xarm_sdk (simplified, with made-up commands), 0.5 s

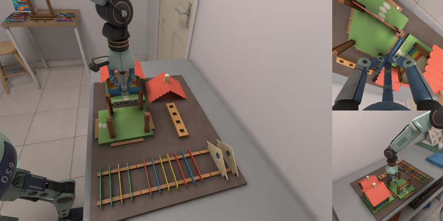R 424 173 941, 0 -1 -100, 0 100 -1, 0, tips 0 -8 146, 5 4 145, -5 4 145. Base. Camera 409 -334 1320, 25 67 -70, 96 -27 8
arm.set_servo_cartesian([423.8, 173.4, 940.7, -179.3, 0.1, -179.9])
arm.set_gripper_position(0)
arm.move_thumb(0.0, -8.2, 145.8)
arm.move_index(5.1, 3.7, 144.9)
arm.move_middle(-4.9, 3.7, 145.5)
base.move(0.0, 0.0, 0.0)

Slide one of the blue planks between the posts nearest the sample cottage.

arm.set_servo_cartesian([423.6, 173.8, 933.1, -179.3, 0.1, -180.0])
arm.set_gripper_position(165)
arm.move_thumb(0.0, 15.3, 130.4)
arm.move_index(-20.7, -12.1, 121.0)
arm.move_middle(22.3, -13.2, 120.3)
